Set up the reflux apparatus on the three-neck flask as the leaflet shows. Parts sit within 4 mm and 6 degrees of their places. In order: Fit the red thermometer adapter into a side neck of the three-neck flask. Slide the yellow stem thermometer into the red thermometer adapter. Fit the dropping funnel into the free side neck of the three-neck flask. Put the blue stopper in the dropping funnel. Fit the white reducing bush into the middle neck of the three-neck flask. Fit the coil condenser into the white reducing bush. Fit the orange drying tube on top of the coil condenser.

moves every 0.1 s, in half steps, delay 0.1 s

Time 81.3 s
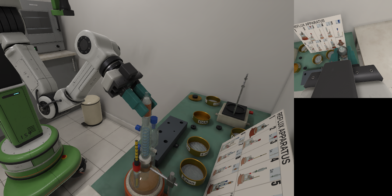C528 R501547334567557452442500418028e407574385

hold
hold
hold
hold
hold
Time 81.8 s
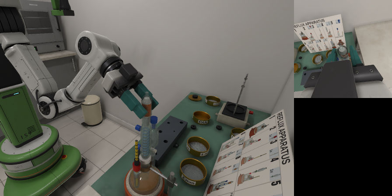C528 R501547334567557452442500418042e407574385

R495496503
R486494509
R473488518
R458480531e486512503
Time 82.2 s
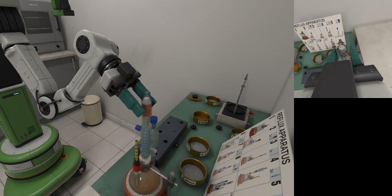C528 R499547335567557452442500418042e407575385

R445476540
R440476543
R442474545
R445476542
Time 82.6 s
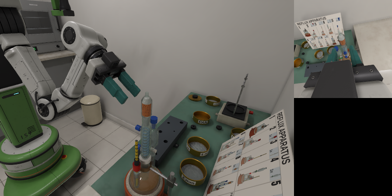C528 R488542342567557452442500418042e404578387

R454480534
R468486523
R481492514
R489494508
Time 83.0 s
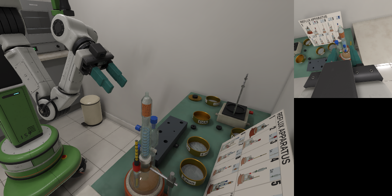C528 R478538350567557452442500418042e402579389

hold
R498498502
hold
hold
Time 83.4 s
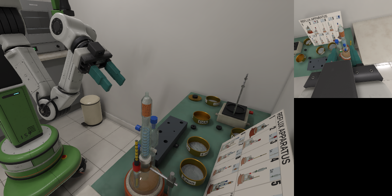C528 R477537351567557452442500418042e402579389

hold
hold
hold
hold
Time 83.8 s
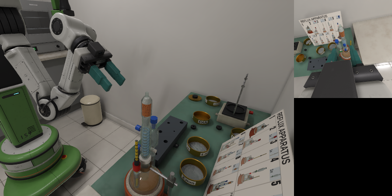C528 R477537351567557452442500418042e402579390

hold
hold
hold
hold
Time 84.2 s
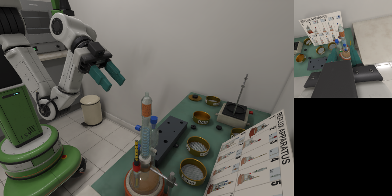C528 R477537351567557452442500418042e402579390

done
